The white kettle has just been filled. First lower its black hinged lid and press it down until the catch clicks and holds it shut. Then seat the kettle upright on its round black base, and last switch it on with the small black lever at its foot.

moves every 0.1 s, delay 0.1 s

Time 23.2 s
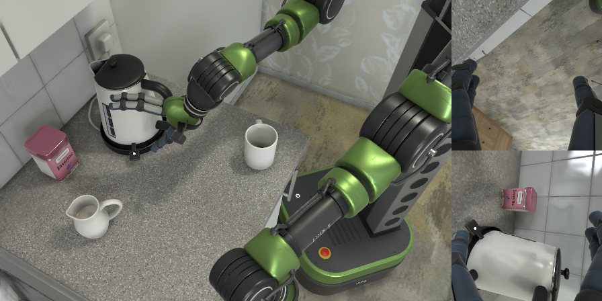C555 R453679397406535497465406499126t500412638i512586639m488586639e557641464 L518707302489599492592513536126t500575645i512426647m488426647e573630354

hold
R502499501
hold
hold
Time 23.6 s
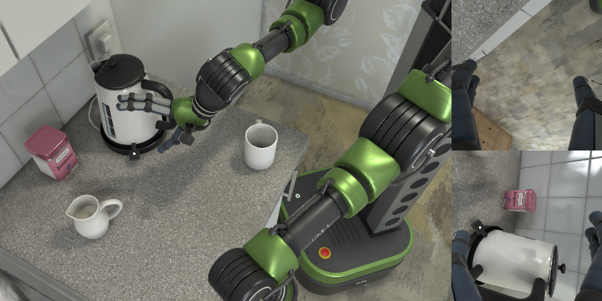C555 R456678396406535497465406499126t500412638i512586639m488586639e558642464 L517707302489599492592513536126t500575645i512426647m488426647e573630354

hold
hold
hold
hold
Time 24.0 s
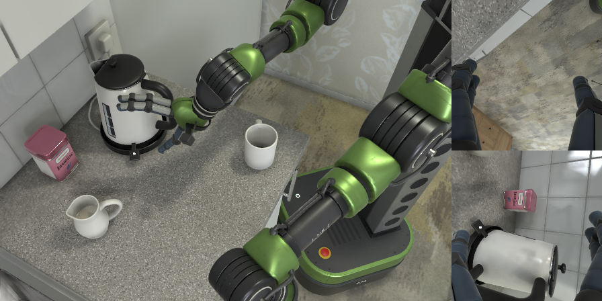C555 R456678396406535497465406499126t500412638i512586639m488586639e558642464 L517707302489599492592513536126t500575645i512426647m488426647e573630354

hold
hold
